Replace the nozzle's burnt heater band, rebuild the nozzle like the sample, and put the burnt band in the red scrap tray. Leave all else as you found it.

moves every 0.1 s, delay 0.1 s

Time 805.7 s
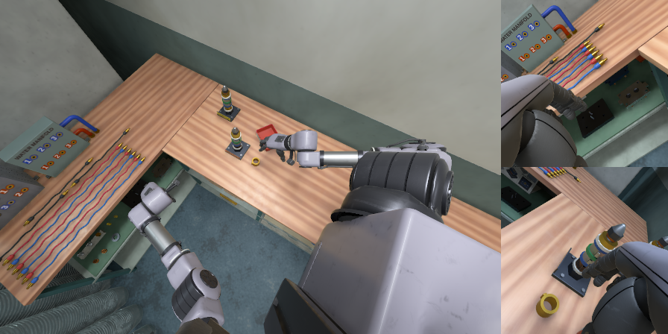C569 R523691340500600500415500552096t515488623i526605624m505606625r484606622l460602603e614615298 L398702295500600500585500448096t515512623i526395624m505394625r484394622l460398603e463632216 E441569

hold
E507500
E524499
E550497
E580495
E608493
E633492
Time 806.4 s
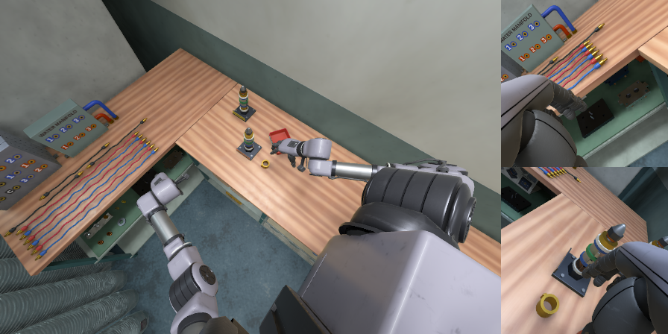C569 R538693337500600500421500562096t515488623i526605624m505606625r484606622l460602603e624616285 L409704308500600500579500438096t515512623i526395624m505394625r484394622l460398603e465634222 E454568

E652490
E665490
E671489
E670490
E663490
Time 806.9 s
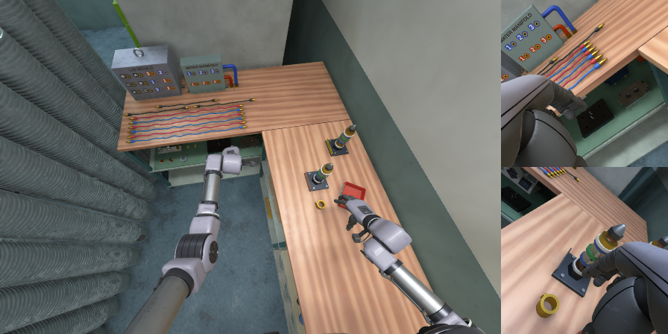C565 R595694286500600500484500599096t515488623i526605624m505606625r484606622l460602603e623617189 L480704351500600500516500401096t515512623i526395624m505394625r484394622l460398603e463635250 E501565

E647491
E628492
E602494
E571496
hold
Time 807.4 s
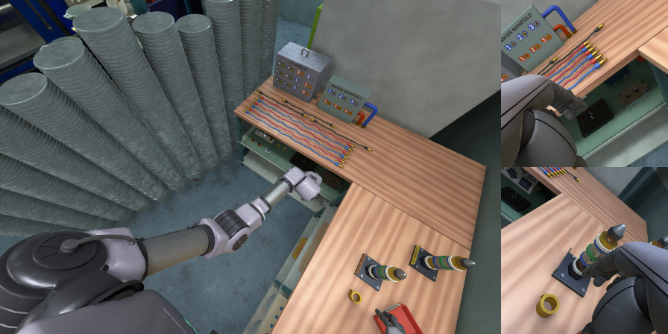C563 R603696197500600500560500580096t515488623i526605624m505606625r484606622l460602603e553619109 L570706325500600500440500420096t515512623i526395624m505394625r484394622l460398603e485637267 E542563

hold
hold
hold
hold
hold
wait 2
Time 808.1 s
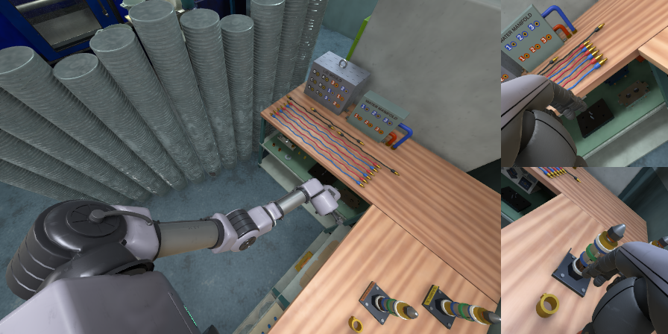C563 R591695176500600500574500567096t515488623i526605624m505606625r484606622l460602603e525618100 L584705308500600500426500433096t515512623i526395624m505394625r484394622l460398603e489636268 E548562

Lr500504501
Lr502523499l503512505
Lr505557480l509542503
Lr504559455l513562479
Lr502538450l509548455
Ll503521456
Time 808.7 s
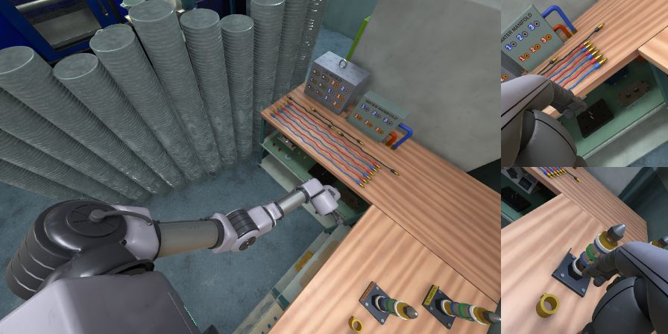C563 R591695176500600500574500567096t515488623i526605624m505606625r484606622l460602603e525618100 L584705308500600500426500433096t515512623i526395624m505394625r489459581l473461585e489636268 E548562

hold
Lr500500494l500500493
Lr500499496l500500497
L499500502500499499500
L498501506501497498500
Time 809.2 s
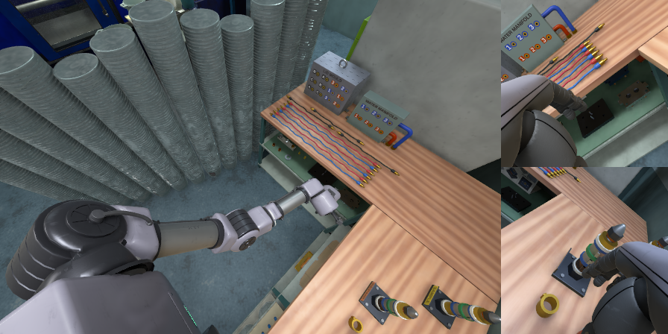C563 R591695176500600500574500567096t515488623i526605624m505606625r484606622l460602603e525618100 L584705308500600500426500433096t515512623i526395624m505394625r489460566l473463560e489636268 E548562

L496502512501494496500
L494503518502492494500
L492503523503490492500
L490502527503488490500
L487501532503486487500
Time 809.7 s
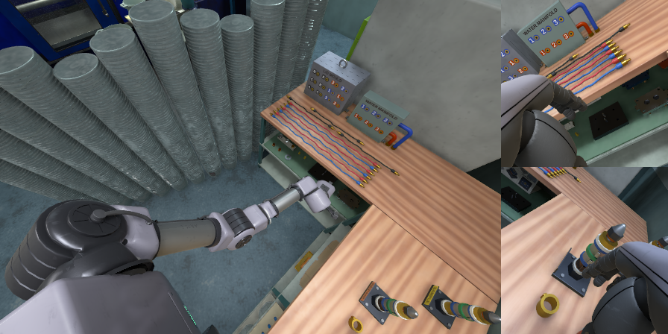C563 R591695176500600500574500567096t515488623i526605624m505606625r484606622l460602603e525618100 L581706316510599504436510424096t515512623i526395624m505394625r489460566l473463559e486638269 E548562

L485500536504486485500
L483497538505486483500
L481494540505486479500
L479491540504487477500
L476488539504490475500
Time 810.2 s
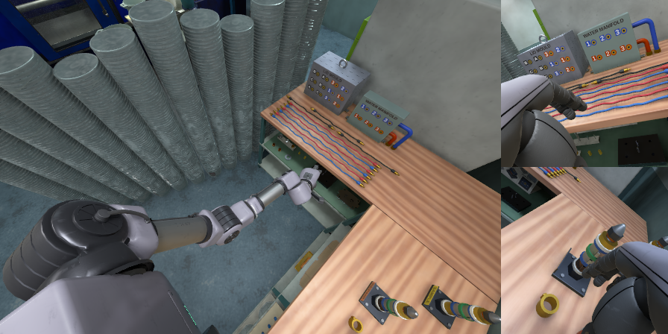C563 R591695176500600500574500567096t515488623i526605624m505606625r484606622l460602603e525618100 L573704339542589518468533411096t515512623i526395624m505394625r489460566l473463559e474644273 E548562

L475484535503493474500
L473482531502495473500
L472480526501499473500
L472476520500503473500
L473468516500509473500
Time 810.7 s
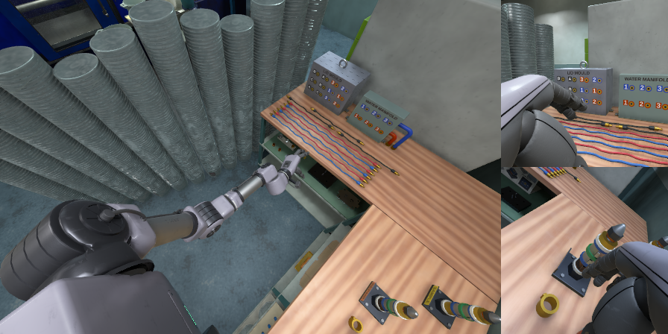C563 R591695176500600500574500567096t515488623i526605624m505606625r484606622l460602603e525618100 L560693354577559523492545411096t515512623i526395624m505394625r489460566l473463559e457648278 E548562

L479451512503517473500
L485433508507526477500
L489427498512533484500
L491436486518536495500
L490451479525535506500
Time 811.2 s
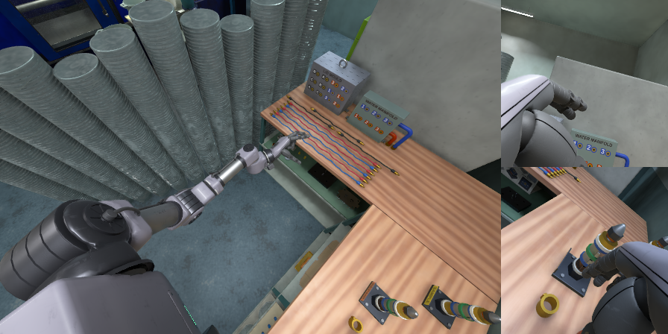C563 R591695176500600500574500567096t515488623i526605624m505606625r484606622l460602603e525618100 L553661354594531485468564430096t515512623i526395624m505394625r489460566l473463559e443646290 E548562

L486467478528532514500
L480481483528529520500
L472491490526525524500
L466496498524520527500
L463499506521515527500
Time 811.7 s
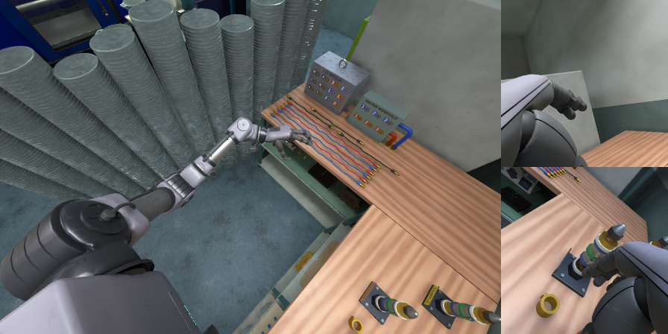C563 R591695176500600500574500567096t515488623i526605624m505606625r484606622l460602603e525618100 L541652346566568468425565484096t515512623i526395624m505394625r489460566l473463559e438641299 E548562

L460499512518510528500
L459497516516506527500
L462494516514503524500
L465493516512500521500
L468492516510499519500
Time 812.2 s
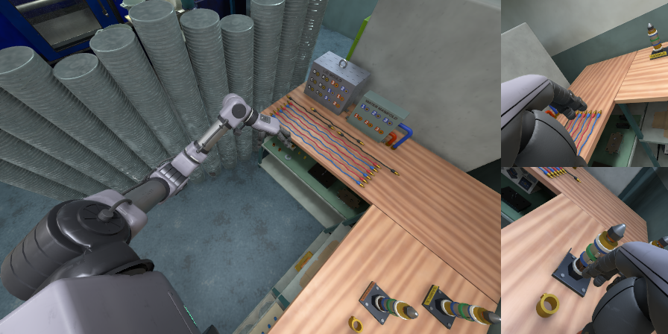C563 R591695176500600500574500567096t515488623i526605624m505606625r484606622l460602603e525618100 L516652354519598490402520509096t515512623i526395624m505394625r489460566l473463559e432634307 E548562

L474492513508498515500
L480492510506498511500
L486495506504498508500
L493497503
L498498501
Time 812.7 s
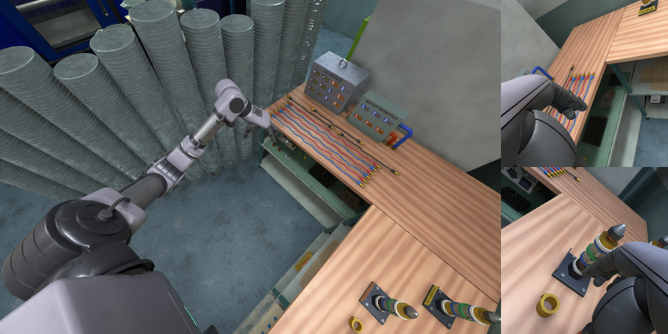C563 R591695176500600500574500567096t515488623i526605624m505606625r484606622l460602603e525618100 L506649359500600500400500507096t515512623i526395624m505394625r489460566l473463559e431632310 E548562

hold
L500500500
hold
Lt500498501i500502501m500502500
L500501500500500501500t500495501i499505501m500506500
L500501500501499501500t500491501i499509501m500509500
Lt500490501i499510500m500511500
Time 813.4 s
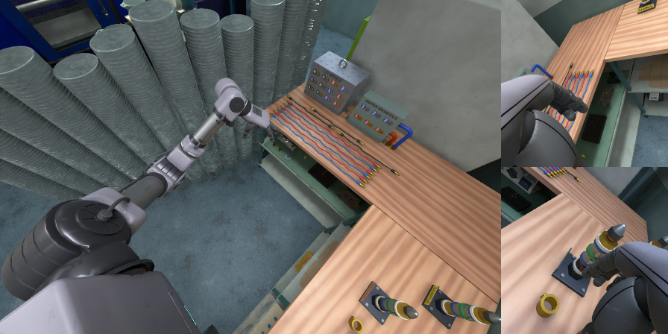C563 R591695176500600500574500567096t515488623i526605624m505606625r484606622l460602603e525618100 L506649359500600500400500507095t515509624i525399626m505398625r489460566l473463559e431632310 E548562

Lt500489500i499510500m500511500
Lt500489500i499510500m500511500
Lt500489500i499510500m500511500
Lt500489500i499510500m500511500
Lt500490500i499510500m500510500 B500500495
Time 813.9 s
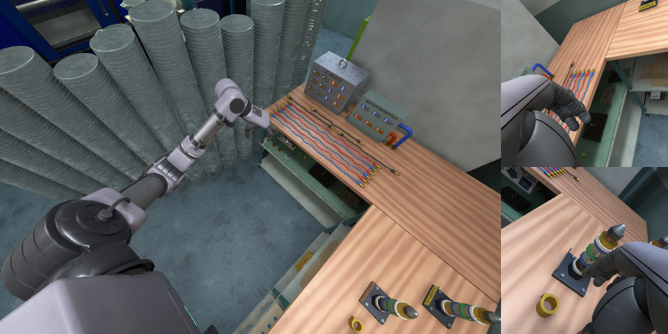C563 R591695176500600500574500567096t515488623i526605624m505606625r484606622l460602603e525618100 L506649359499600501400499506058t515490625i524417626m505417625r489460566l473463559e431632310 E548562

Lt501484498m500507498r500500499l500500499 B500500488
Lt500502500i500501500m500501500r500501500l500499500 B501499480
Lt500502500i500501499m500501500r500501500 B502499472
Lt500496500i500504499m500502500r500500501l500500501 B502499464
Lt500499500i500501500m500501500 B502499456
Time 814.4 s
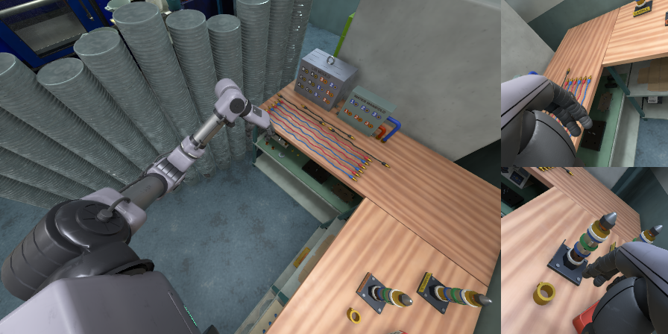C563 R594696175500600500576500565096t515488623i526605624m505606625r484606622l460602603e526619100 L513650360499600501400499508044t516483624i523424625m505423625r489460566l473462559e437634312 E548562

B502498449
B502498443
B502498437
B502497432
B503497428
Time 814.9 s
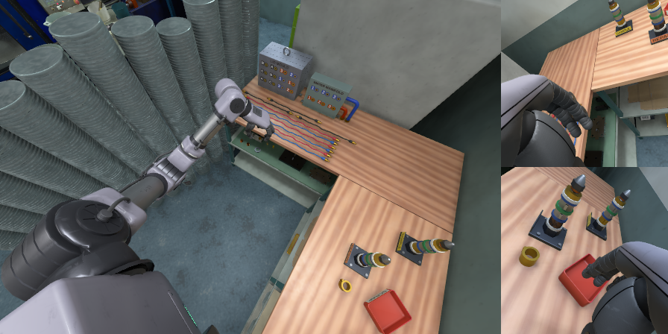C562 R595694173500600500576500565096t515488623i526605624m505606625r484606622l460602603e530617099 L515648358499600501400499508044t515483624i523424625m505424625r489460567l473462560e436632309 E548562

B503497422
B503497419
B503497417
B504497414
B504497414
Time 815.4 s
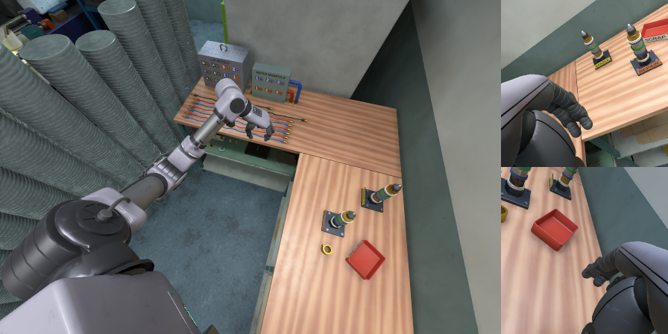C562 R596693173500600500578500562096t515488623i526605624m505606625r484606622l460602603e526616101 L523647361499600500401499512044t515483624i523424625m505424625r489460567l473462560e446631317 E548562

B503497416
B503497417
B503497418
B503498417
B503498422
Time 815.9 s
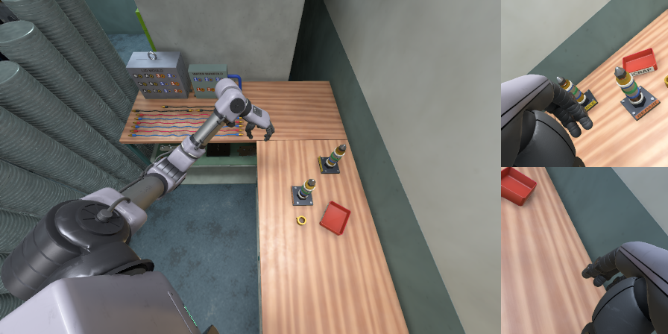C562 R595694175500600500578500563096t515488623i526605624m505606625r484606622l460602603e525617103 L521648363499600500401499512044t515483624i523424625m505424625r489460567l473462560e444632318 E548562

B503497425
B503497430
B503498436
B502498442
B502498447
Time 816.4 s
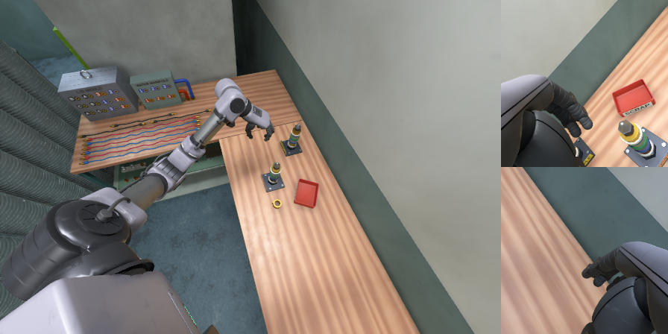C563 R590693174500600500577500564096t515488623i526605624m505606625r484606622l460602603e521616100 L511647361499600501400499509044t515483624i523424625m505424625r489460567l473462560e435630313 E548562

B502498453
B502499462
B501499468
B501499477
B500500485
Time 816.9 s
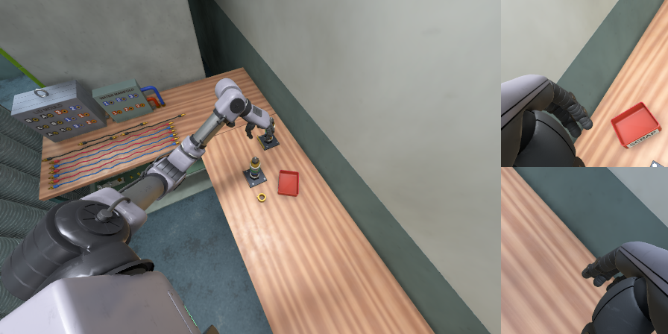C563 R595697175500600500576500565096t515488623i526605624m505606625r484606622l460602603e527621101 L514652361499600501400499508044t515483624i523424625m505424625r489460567l473462560e439635313 E548562

B500500493
hold
hold
hold
hold
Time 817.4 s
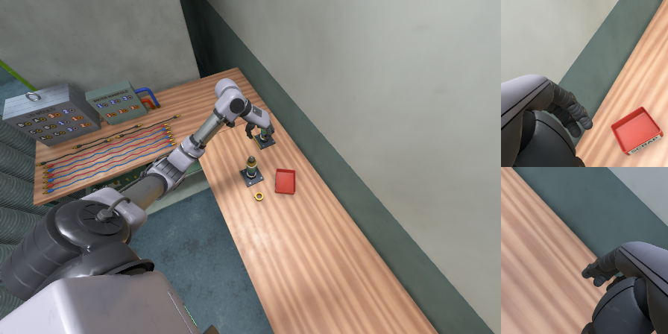C563 R595697178500600500575500567096t515488623i526605624m505606625r484606622l460602603e529621102 L512651362499600501400499507044t515483624i523424625m505424625r489460567l473462560e437635312 E548562

hold
R500501500 L500501500
R500506500e500506500 L500506500e500506500
R500514500e500514500 L500514500e500514500
R500521500e499522501 L500522500e500521499
R500526500e496527503 L500526500e500523498
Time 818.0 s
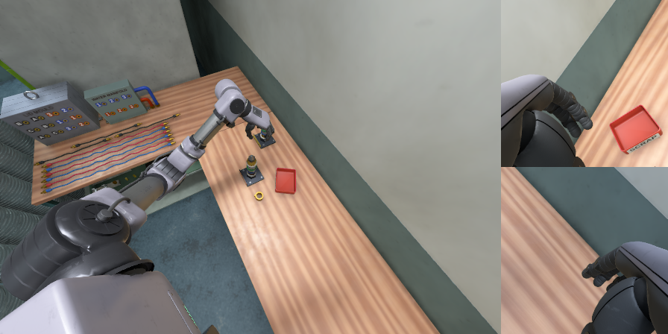C562 R591698178500600500574500567096t515488623i526605624m505606625r484606622l460602603e525620102 L506652361499600501400499506044t515483624i523424625m505424625r489460567l473462560e432634311 E548562

R500526500e496527503 L500525500e500523499
R500524500e498524501 L500523500e500522499
R500520500e501520499 L500520500e500521500
R500521500e501520499 L500521500e500521500
R500521500e500521500 L500521500e500522500
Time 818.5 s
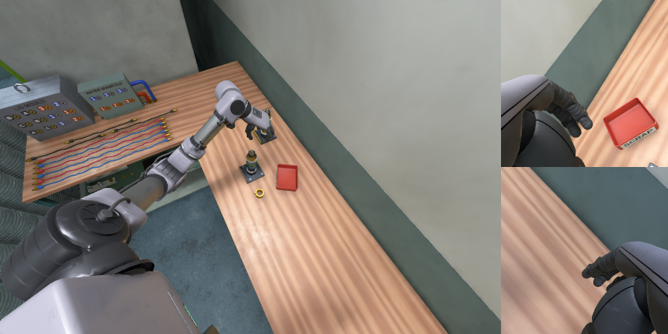C562 R593698180500600500574500567096t515488623i526605624m505606625r484606622l460602603e526621105 L507652363500600501400499505044t515483624i523424625m505424625r489460567l473462560e433634312 E548562

R500520500e501520499 L500519500e500521500
R500514500e506513495 L500514500e500519502
R500507500e506506495 L500507500e500512502
hold
hold
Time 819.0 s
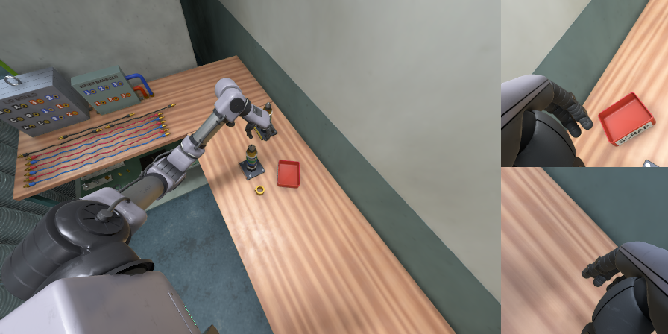C563 R596692181500600500574500567096t515488623i526605624m505606625r484606622l460602603e530616104 L510646364500600501400500506044t515483624i523424625m505424625r489460567l473462560e436630314 E548562

hold
hold
L498506500
L495512500
L489523501
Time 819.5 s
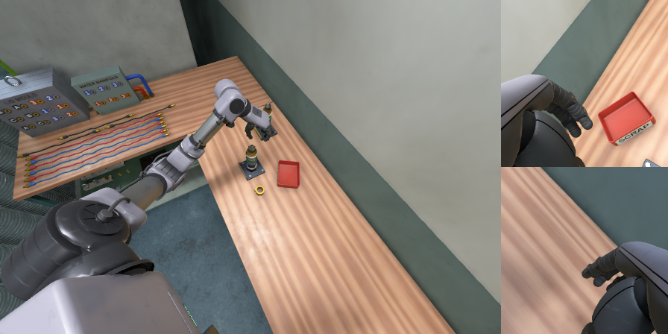C563 R596693181500600500574500567096t515488623i526605624m505606625r484606622l460602603e530616105 L510648364500600501400500506044t515483624i523424625m505424625r489460567l473462560e435631314 E548562

L486531501
L487535501
L491535501
L495528500
L499517499
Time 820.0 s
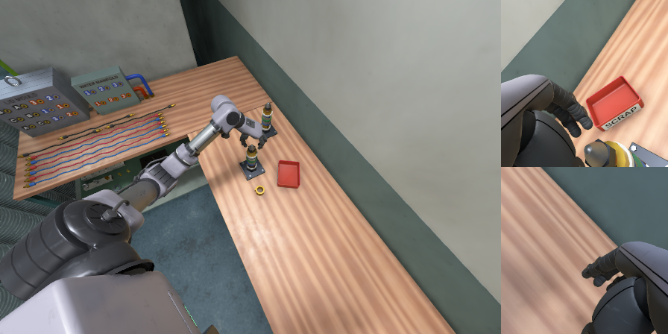C563 R596693181500600500574500567096t515488623i526605624m505606625r484606622l460602603e530616105 L504666365499600500400499506044t515483624i523424625m505424625r489460567l473462560e429634309 E548562

L500507500
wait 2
L500500500
Lt500499500i500502500m500501500
L500501500t500496500i500505500m500504500
L500502500
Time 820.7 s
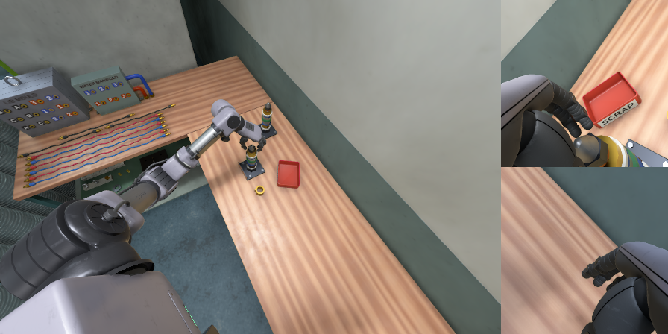C563 R596693181500600500574500567096t515488623i526605624m505606625r484606622l460602603e530616105 L504668365500600501400499506041t515482624i523426625m505425625r489460567l473462560e429634308 E548562

Lt500496500i500505500m500504500
Lt500496500i500505500m500504500
Li500505500m500504500
Lt499496500i500505500m500504500
Lt499496500i500501500m500504500
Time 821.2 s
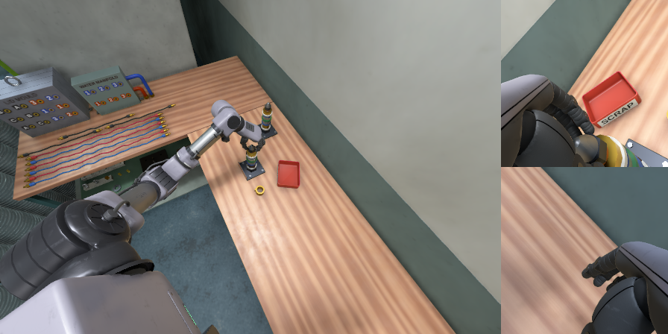C563 R596693181500600500574500567096t515488623i526605624m505606625r484606622l460602603e530616105 L504668365500600501400500506029t515476624i522432626m505432625r489460567l473462560e429634308 E548562

Lt500501500m500504501
Lt500499499i500502499m500499500
Lt502482495i499511497m500507497r500500498l500500498
L500500500t504464487i498519494m500515493r500500497
Lt505455479i498525491m500521490r500500497l500500497
Lr500500497
Li498525490m500521490r500500497l500500498
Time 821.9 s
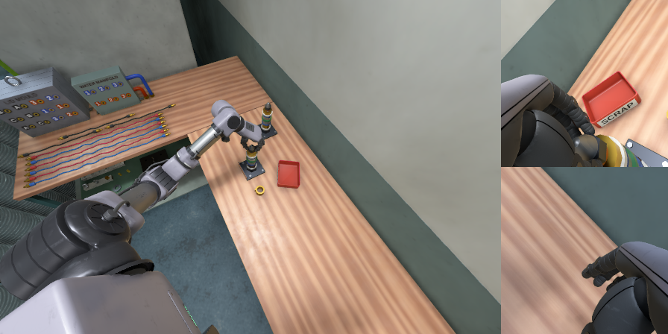C563 R596693181500600500574500567096t515488623i526605624m505606625r484606622l460602603e530616105 L504668365499600500400499506024t515474624i522434625m505434625r489460564l473462557e429634308 E548562

Lr500500497l500500498
Lr500500497l500500498
L501500501500496500500
L501500501500478500500t507457478r500499497l500499498
L500500500500458500500
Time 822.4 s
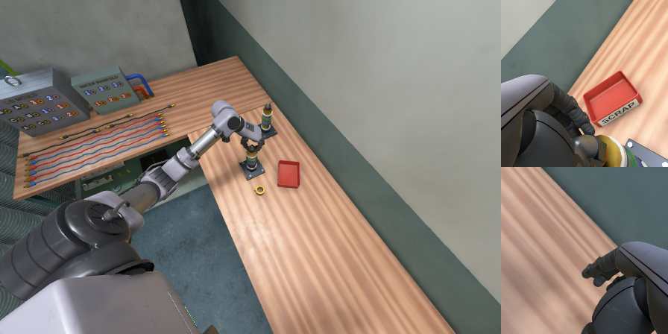C563 R596693181500600500574500567096t515488623i526605624m505606625r484606622l460602603e530616105 L504668365499600500400499492024t514473624i522434625m505434625r489460559l473462554e428636306 E548562

L500500500500448500500
L500500500501448500500r500499498l500499498
L500500500501467500500
R500500500 L500500500501487500500
L500500500
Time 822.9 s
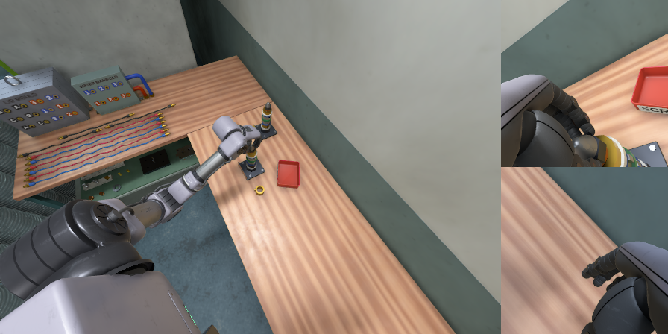C563 R596693181500600500574500567096t515488623i526605624m505606625r484606622l460602603e530616105 L504668365500600500427500432024t514473624i522434625m505433625r488458556l472461552e433644293 E548562

hold
L500500500500500500500t505466486i498519494m500517493r500499500l500499499
L499501500t502488497i499507498m500506498l500499500
L500502499500501500500t500501500i500499500m500499500r500501500l500500501
L509502498r500501500l500501501
L519502498500502500500i500499500
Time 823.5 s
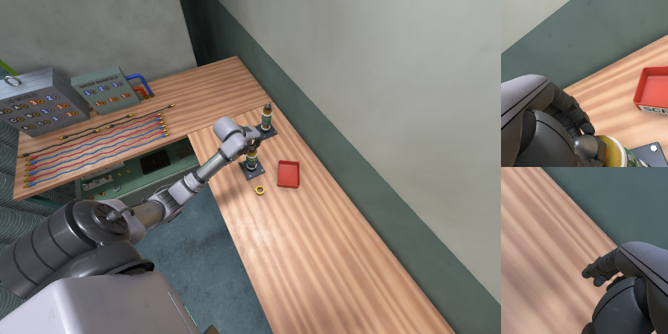C563 R596693181500600500574500567096t515488623i526605624m505606625r484606622l460602603e530616105 L504668365500600500426500433028t514475624i522433625m505432625r488458556l472460552e435645292 E548562

L524500504t501499500m500499500
L523499512500501500500t501497499i500497500m500497500
L517498520500501500500t500499499i501494500m500493500r500501503l500501502
L509498522501502500500t498501499i501491500m500490500r500501505l500501504
L498499521501502500500t497506499i501490500m500490500r500500507l500501505
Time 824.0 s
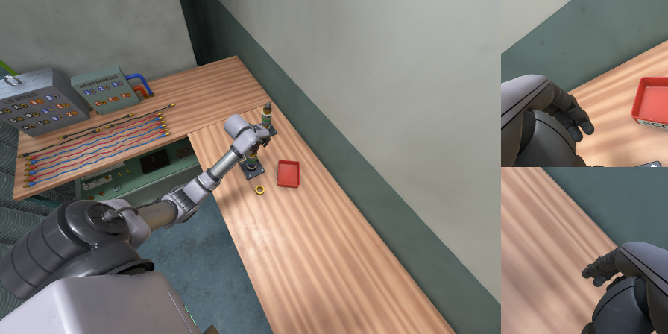C563 R596693181500600500574500567096t515488623i526605624m505606625r484606622l460602603e530616105 L514668369500600499425499434037t518480624i523428625m505427625r488459557l473461553e447644295 E548562

L489500517t496508500i501494500m500494500r500501506l500501505
L483501510500502500500t496509500m500499500r500501505
L480502501t495510500l500500502
L481503492500502500500t497511500
L486503485500502500500t499513501
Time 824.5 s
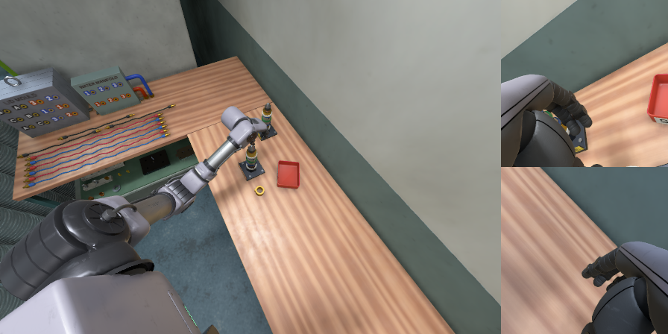C563 R592696179500600500574500567096t515488623i526605624m505606625r484606622l460602603e526619102 L506671372500600500423500436044t512480623i523421625m505421625r489460565l473462559e436645297 E548562

L494502481t502511501
L502501481500501500500t503507501
L510500485500501500500t504501501
L515499490500502500500t502495500
L518499498t502492500
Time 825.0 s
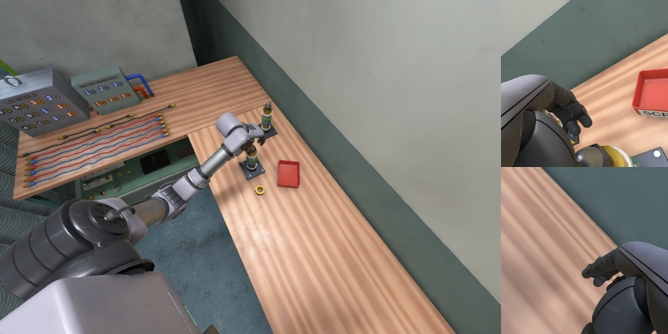C563 R596693181500600500574500567096t515488623i526605624m505606625r484606622l460602603e530616105 L508668367499600501422500438058t513494624i523421625m505421625r489460566l473462559e437644295 E548562

L517499506500501500500t501490500
L513499513500501500500t500490500
L507499518500502500500t498489500
L498499519t496491499
L489499517t495496499
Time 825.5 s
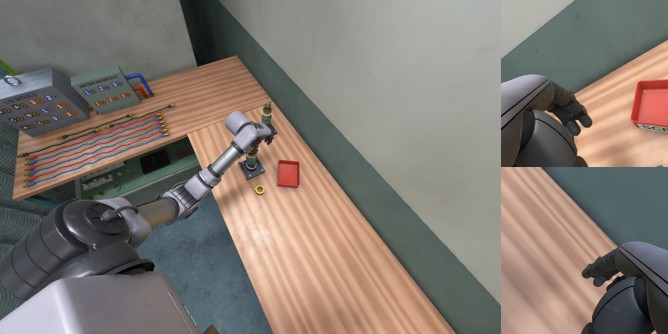C563 R596693181500600500574500567096t515488623i526605624m505606625r484606622l460602603e530616105 L515668370500600500420500440046t519482624i523421625m505421625r489460566l473462559e447642298 E548562

L483500510500502500500t495501500
L480502503t495505500
L481502495500502500500t496508501
L485502488t498511501
L492502482500501500500t501512501
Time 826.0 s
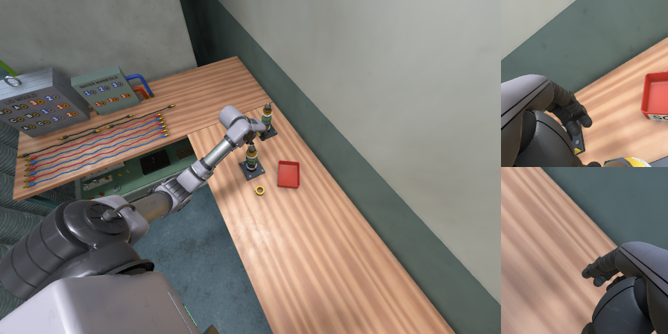C563 R596693181500600500574500567096t515488623i526605624m505606625r484606622l460602603e530616104 L508667373500600500418500442041t511477623i523421625m505421625r489460566l473462559e436641300 E548562

L500502480500501500500t503511501
L509501482500502500500t505507501
L515500487t507502501
L518499496499501500500t506497500
L519499504t505494500
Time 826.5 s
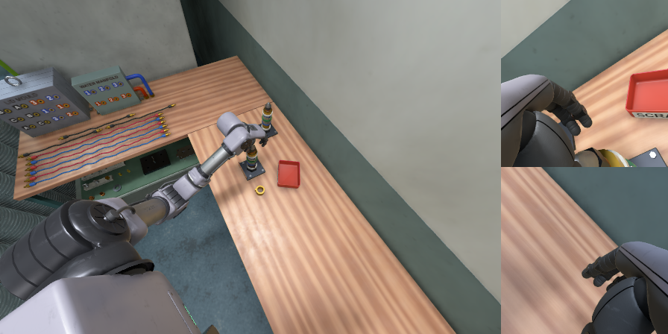C563 R596693181500600500574500567096t515488623i526605624m505606625r484606622l460602603e530616105 L510668365499600500417500444059t514495625i523421625m505421625r489460566l473462559e440644295 E548562

L515499511500501500500t503491500
L509499516501502500500t500489500
L499499519t498489500
L491499519501502500500t495492499
L484500513500502500500t493497499
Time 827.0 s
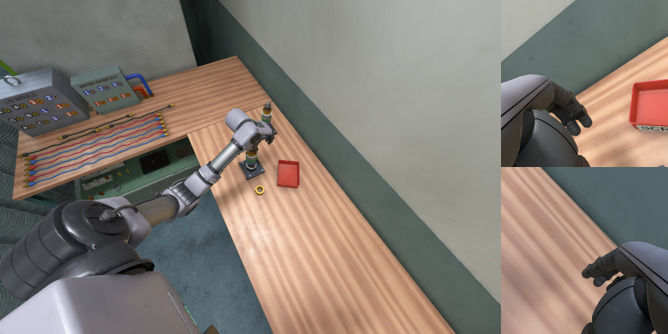C563 R596693181500600500574500567096t515488623i526605624m505606625r484606622l460602603e530616105 L515668370499600500416500446048t522484624i523421625m505421625r489460566l473462559e446642298 E548562

L480502505t492503500
L480502496500502500500t494507501
L483502488t496510501
L490502482t499512501
L498502480499501500500t502512501
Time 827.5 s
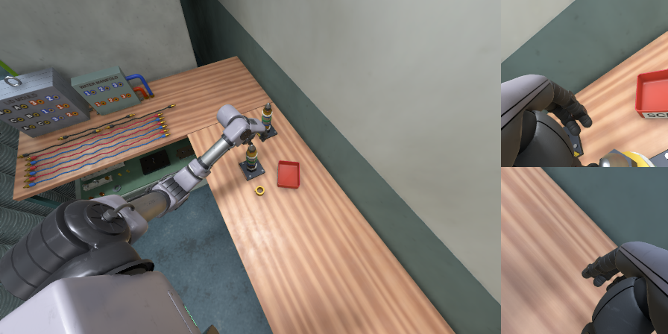C563 R596693181500600500574500567096t515488623i526605624m505606625r484606622l460602603e530616104 L508667372499600501414500448042t511478623i523421625m505421625r489460566l473462559e436640301 E548562

L508501482t505508501
L514500486500502500500t507502501
L518500494t507498500
L519500502500501499500t506494500
L516499510500501499500t504491500
